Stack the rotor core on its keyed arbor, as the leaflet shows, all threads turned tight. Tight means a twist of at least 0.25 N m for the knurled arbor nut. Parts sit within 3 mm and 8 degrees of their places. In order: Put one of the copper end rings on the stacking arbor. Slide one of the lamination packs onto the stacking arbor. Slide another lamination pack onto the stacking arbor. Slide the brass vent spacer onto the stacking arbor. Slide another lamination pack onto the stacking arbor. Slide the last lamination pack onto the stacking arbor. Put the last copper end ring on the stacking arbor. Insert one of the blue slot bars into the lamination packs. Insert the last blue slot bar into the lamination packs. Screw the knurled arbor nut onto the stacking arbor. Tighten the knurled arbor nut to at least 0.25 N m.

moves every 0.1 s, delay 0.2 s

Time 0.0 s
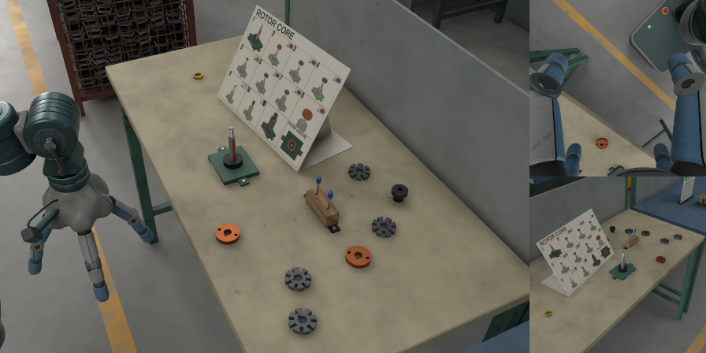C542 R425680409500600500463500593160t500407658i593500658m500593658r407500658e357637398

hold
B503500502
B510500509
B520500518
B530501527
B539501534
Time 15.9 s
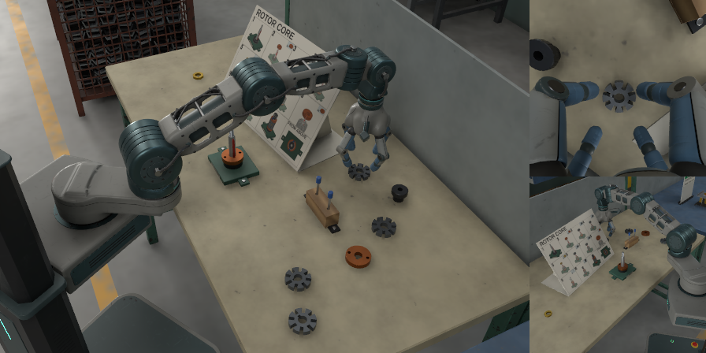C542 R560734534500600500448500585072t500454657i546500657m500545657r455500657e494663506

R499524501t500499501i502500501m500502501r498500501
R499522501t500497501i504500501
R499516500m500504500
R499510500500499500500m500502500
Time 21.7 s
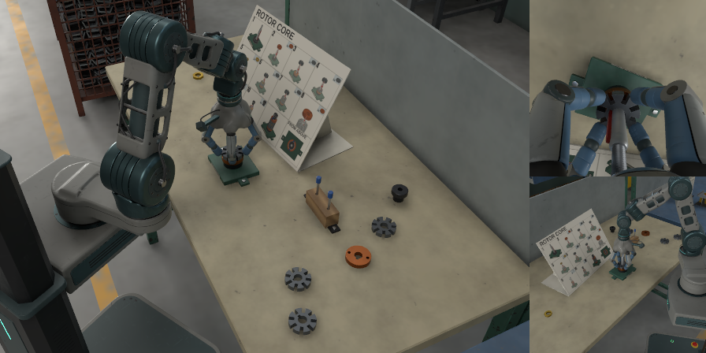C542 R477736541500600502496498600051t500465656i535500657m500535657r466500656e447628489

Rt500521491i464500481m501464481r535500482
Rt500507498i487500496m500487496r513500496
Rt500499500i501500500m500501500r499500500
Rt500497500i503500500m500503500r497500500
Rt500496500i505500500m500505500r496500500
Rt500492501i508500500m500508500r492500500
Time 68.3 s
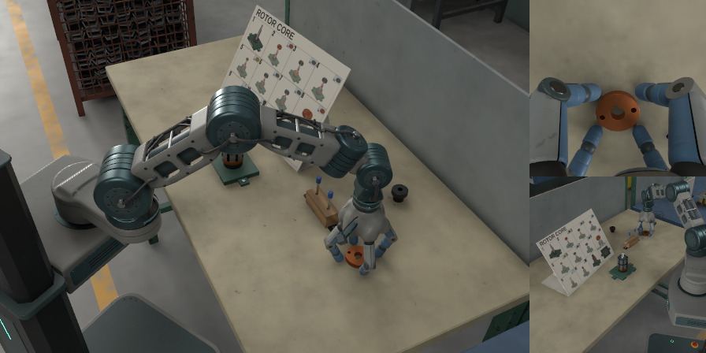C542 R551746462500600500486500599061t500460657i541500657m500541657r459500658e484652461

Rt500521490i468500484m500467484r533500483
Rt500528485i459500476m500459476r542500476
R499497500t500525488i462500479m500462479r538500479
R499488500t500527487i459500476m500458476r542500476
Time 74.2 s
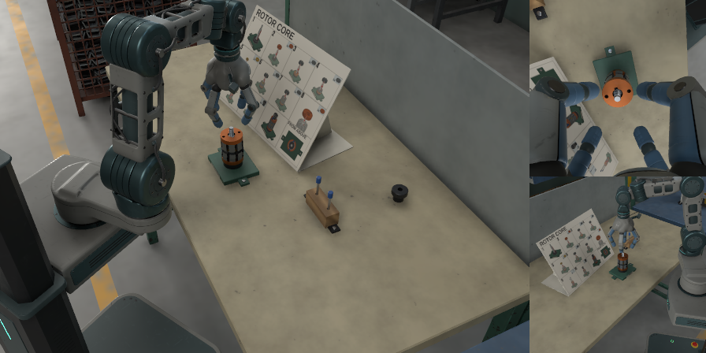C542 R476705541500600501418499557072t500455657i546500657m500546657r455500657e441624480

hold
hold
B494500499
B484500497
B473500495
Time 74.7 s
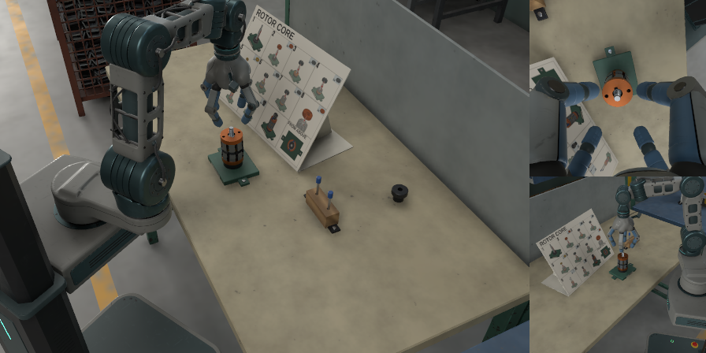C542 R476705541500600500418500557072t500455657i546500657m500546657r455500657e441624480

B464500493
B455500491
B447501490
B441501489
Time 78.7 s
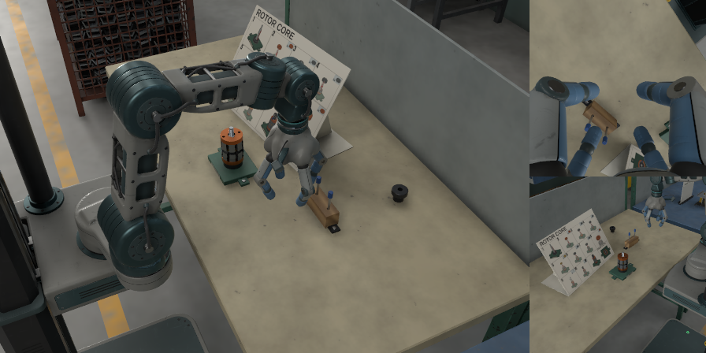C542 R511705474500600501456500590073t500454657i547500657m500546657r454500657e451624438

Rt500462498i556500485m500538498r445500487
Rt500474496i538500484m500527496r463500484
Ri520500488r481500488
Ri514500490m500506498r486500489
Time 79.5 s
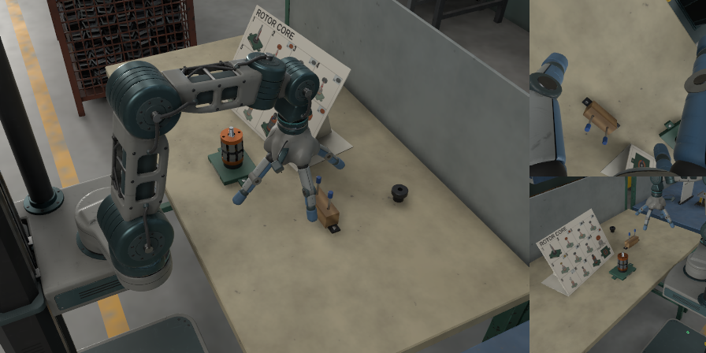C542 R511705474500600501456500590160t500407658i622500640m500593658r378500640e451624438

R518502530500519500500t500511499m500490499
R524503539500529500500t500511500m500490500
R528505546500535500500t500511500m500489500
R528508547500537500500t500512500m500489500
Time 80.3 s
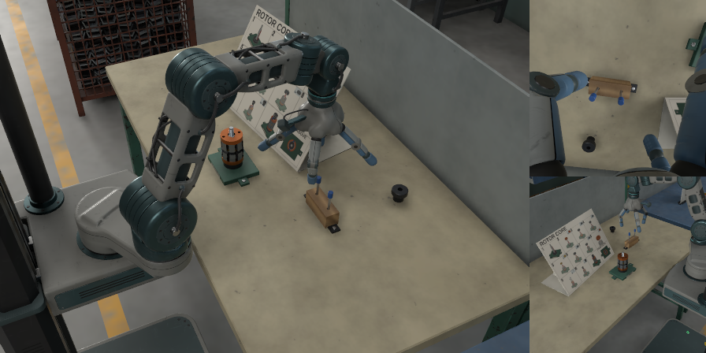C542 R528709502499600500523501597110t500438658i624500638m500566658r376500638e471630457

R501506502t500512500m500489500
Rt500512500m500488500
R500500500t500512500m500488500
R500500501t500513500m500487500
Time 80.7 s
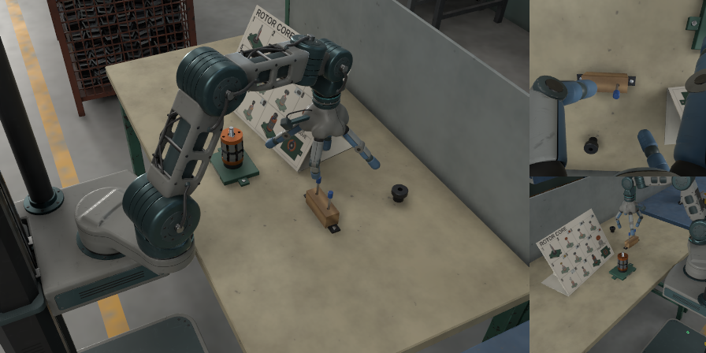C542 R530713505500600499530501595082t500453658i624500638m500553658r376500638e475632462

Rt500513500m500487500
Rt500513500m500487500
Rt500508500m500487500
Rt500506500m500487500
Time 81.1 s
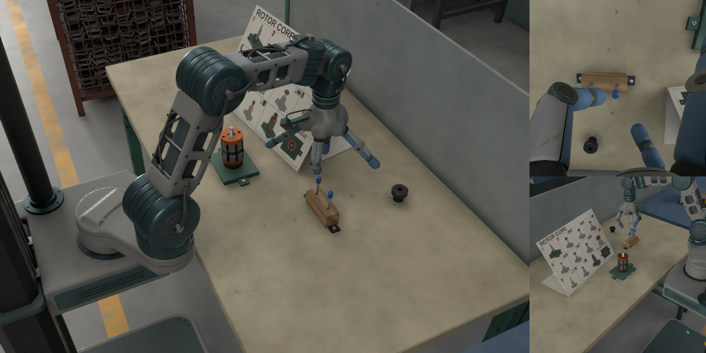C542 R530713505500600500530500595050t500469658i624500638m500538658r376500638e475632462

Rt500505498m500493497r501500501
Rt500516493i498500502m500480490r505500504
R500501500t500505498i499500500m500492497r501500501
R500508499500501500500t500509496i497500502m500483493r504500504
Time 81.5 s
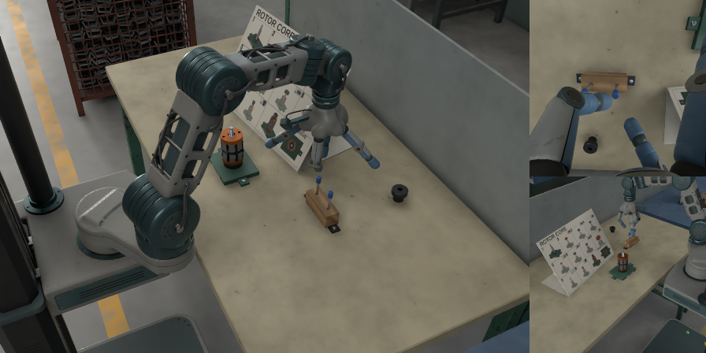C542 R530713505500600500530500595028t500478657i624500638m500525657r376500638e475632462

R499517497t500492504i501500499m500507505r497500498
R499522497500501500500t500499501i499500500m500501501r499500499
R499523498t500492504i502500498m500511506r497500497
R499520498m500506503
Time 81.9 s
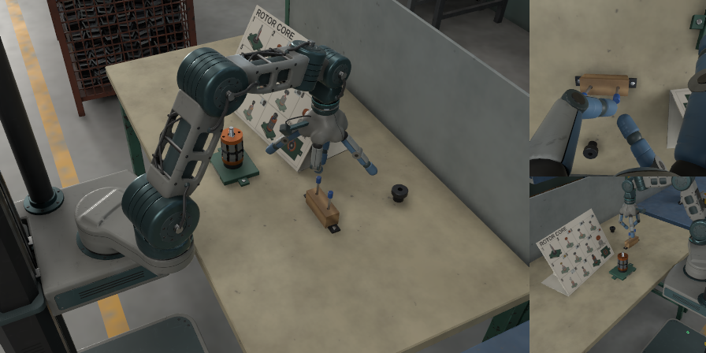C542 R530718505500600499531501595013t500483655i622500640m500515653r378500640e475632462

R499514499
R499507500
hold
hold
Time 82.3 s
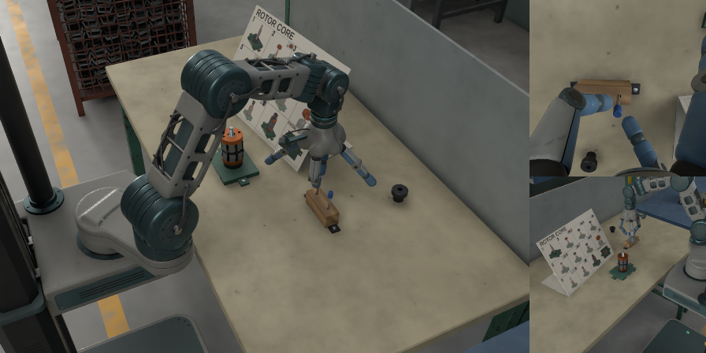C542 R530725504500600499531501595025t500478658i623500638m500522657r376500638e477634463

hold
Rt500505500m500496500
hold
Rt500506500m500496500
Rt500506500m500496500
Rt500505500m500496500
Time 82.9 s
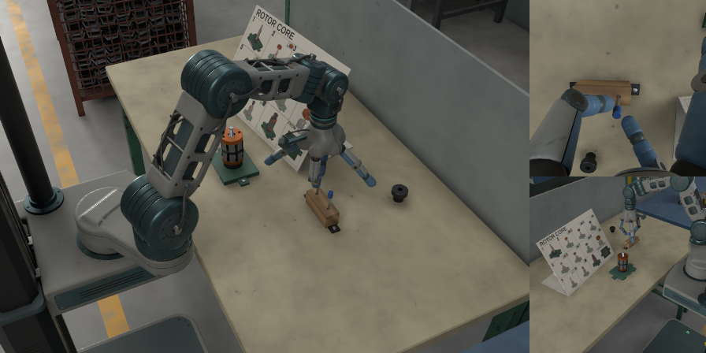C542 R530725504500600500531500595021t500480658i624500638m500520657r376500638e477634463

Rt500506500m500495500
Rt500506500m500495500
Rt500505497m500493496r501500501
Rt500516489i497500503m500475483r505500504
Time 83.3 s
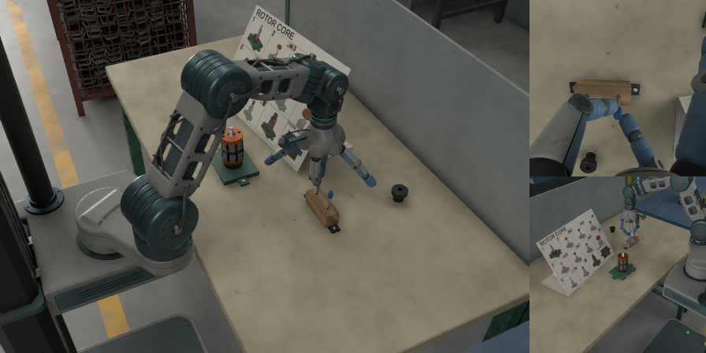C542 R530725504500600500531500595010t500487658i624500638m500516658r376500638e477634463

Rt500525480i494500505m500461468r507500506
R500496500t500528478i493500506m500458464r507500506
R500487500i493500505m500459465r507500505e496499496
R500478500t500527480i493500505r507500505e495499495
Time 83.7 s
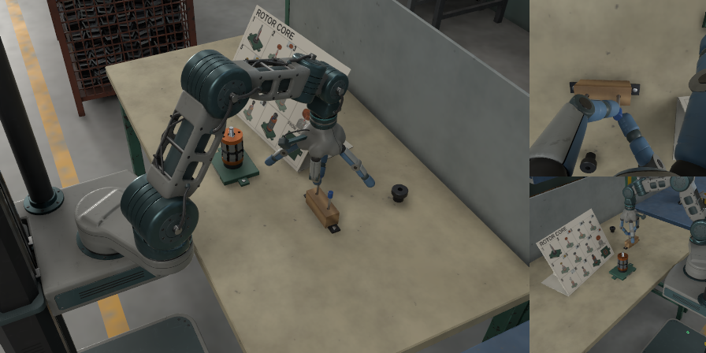C542 R530725504500600500531500595005t500490656i621500640m500514656r380500641e477634463

R500473499i493500505r507500505
R498470501t500527481i493500505r507500505
R495468503500497500500i493500505r507500505
R485468509500493500500i493500504r507500504
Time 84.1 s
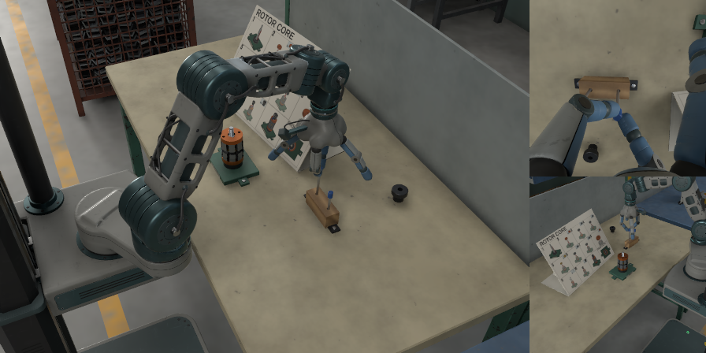C542 R530717504500600500531500595004t500490656i613500647m500513656r388500647e475633461

R469471519500488501500i493500504r508500504
R455476527500484501500i492500504r506500503
R448481531500480500500i493500504r506500503
R446486531500478500500
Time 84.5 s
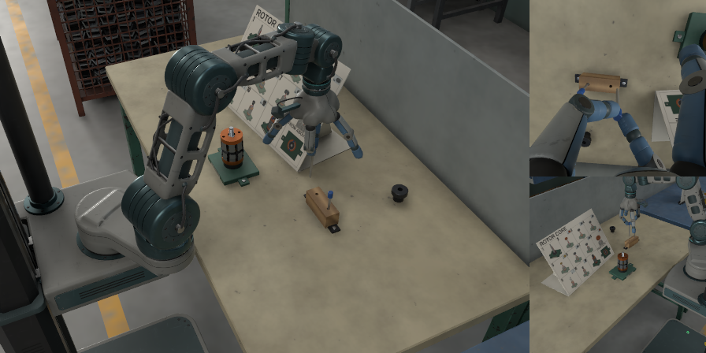C542 R523704508500600500521500598004t500490656i605500652m500513656r397500653e470629460

R445489532499477501500
R444492533499476501500
R444496533500478501500
R448498530500481501500
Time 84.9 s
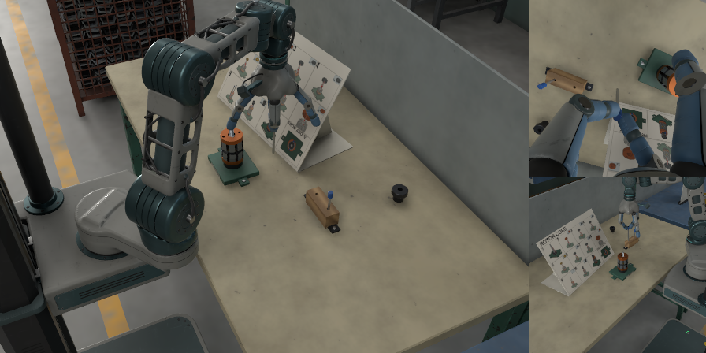C542 R503698520501600500495500600004t500490656i598500656m500513656r402500655e461626461

R456500526500485501500
R467502520500490501500
R478502513500494501500
R487501508501496500500
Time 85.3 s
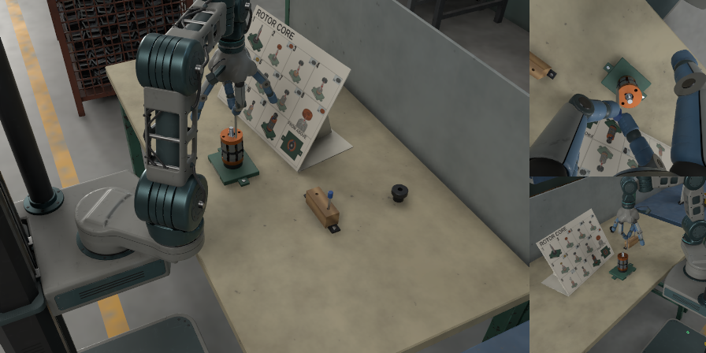C542 R478696534500600500462501593004t500490656i598500656m500513656r402500656e458625465

R494500504
hold
R500500500500500501500
hold
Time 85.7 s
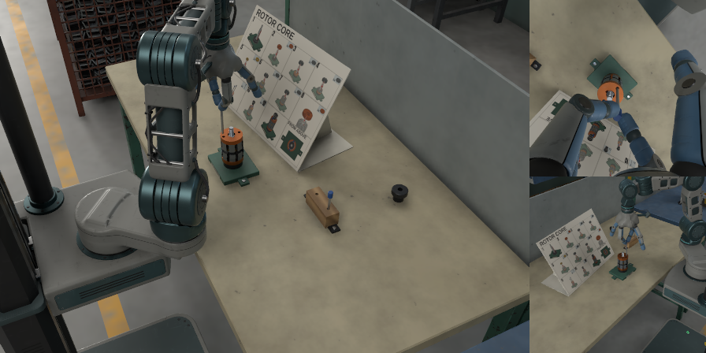C542 R471697538500600500456500590004t500490656i598500656m500513656r402500656e457625468

hold
hold
R500502498503500499500t500526481m500459464
R500505497505500498500
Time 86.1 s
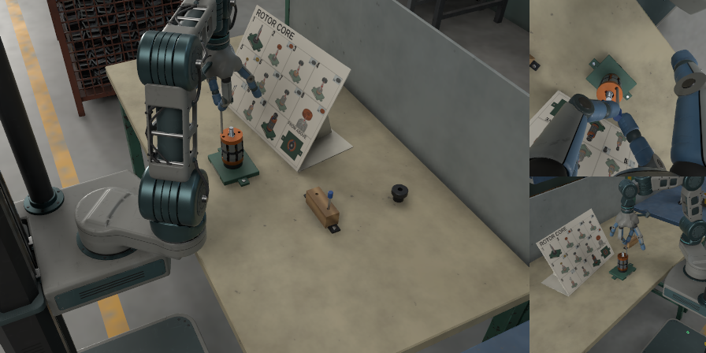C542 R471697538500600500456500590004t500490656i598500656m500513656r402500656e457625468

R499506497504500498500
R500507498502500498500
R500508500501500499500
R500509500
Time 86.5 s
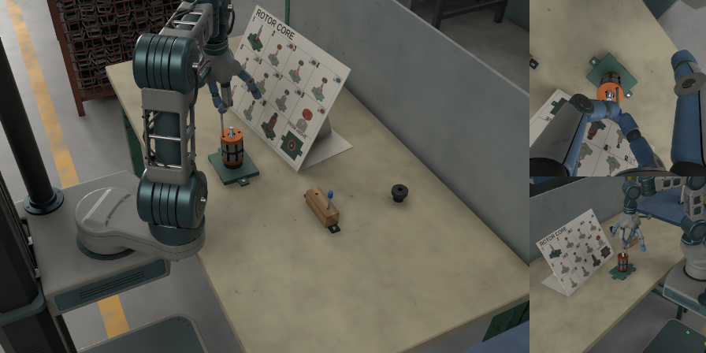C542 R471698538502600505456496590004t500490656i598500656m500513656r402500656e456625464

R500514499
R500519500
R500521500
R500522500e498505504
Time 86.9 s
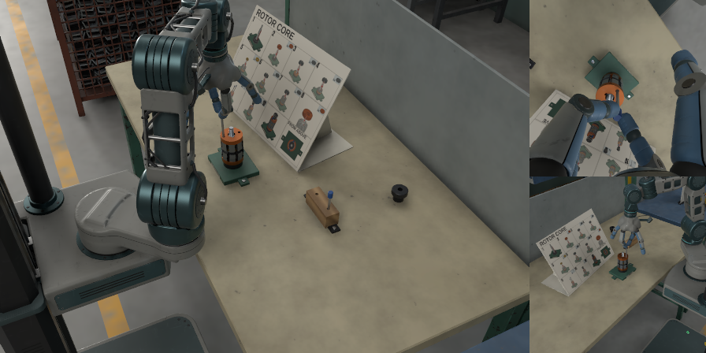C542 R471703538503600506456496590004t500490656i598500656m500513656r402500656e456625464

R500520500
R500518499
R501515500
R500512500
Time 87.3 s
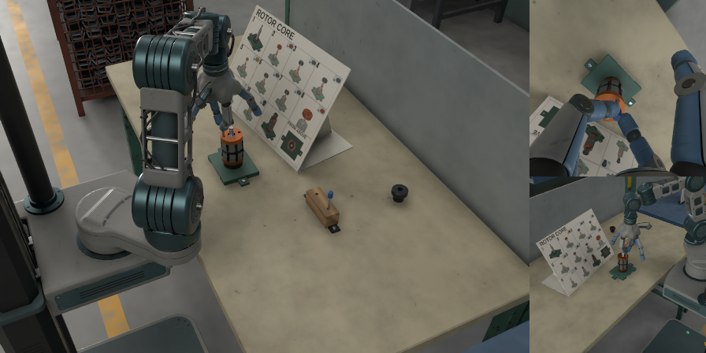C542 R471712538503600506456496590004t500490656i598500656m500513656r402500656e456626466

R500509499
R500506500
R500503500
hold
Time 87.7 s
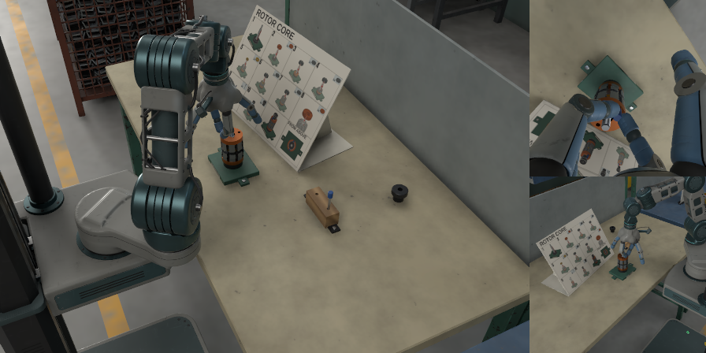C542 R471718538503600506456496590004t500490656i598500656m500513656r402500656e456627468

Rt500526482m500458463
hold
Rt500520487m500466474
Rt500507496m500487493
Rt500499500m500501500
Rt500497500m500503500
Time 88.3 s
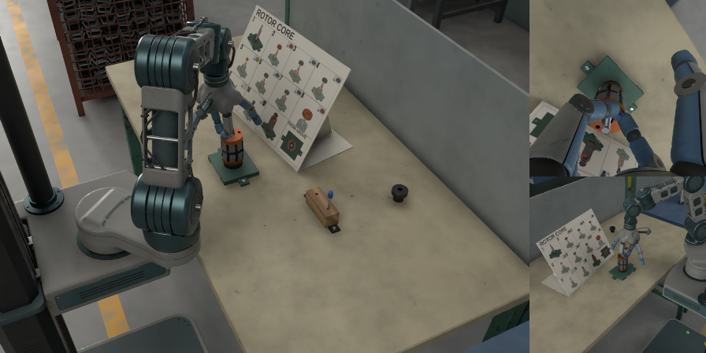C542 R471718538503600506456496590004t500490656i598500656m500513656r402500656e456627468

Rt500496500m500505500
Rt500490500i513500493m500508500r487500493
Rt500491501i519500488r485500491
Rt500494501i519500487m500503501r485500491
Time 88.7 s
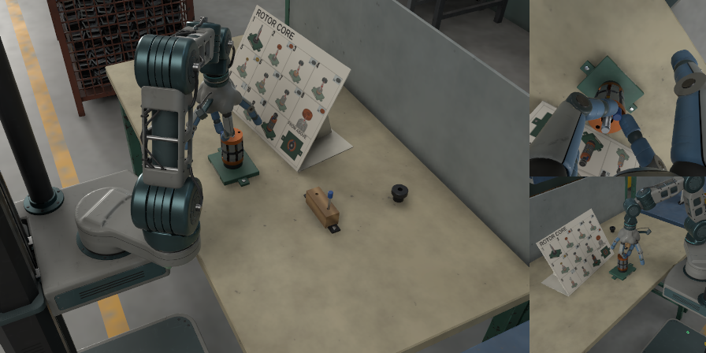C542 R471718538503600506456496590010t500487656i598500656m500516657r402500656e456627468

R500498500i513500491r486500490
R500491500i509500493r489500491
R502483498i506500495r491500493
R511478492
